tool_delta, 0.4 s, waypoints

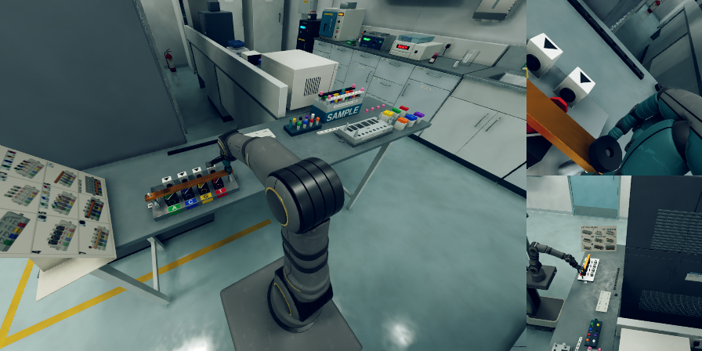R -141 482 508, 0 100 1, -38 0 92, 24, tips 13 14 104, 12 65 105, 6 37 62. Base. Camera 584, 0 72 70, 100 0 0

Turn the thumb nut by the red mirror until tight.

R499503498499500404501t500500500i501501500m500500500
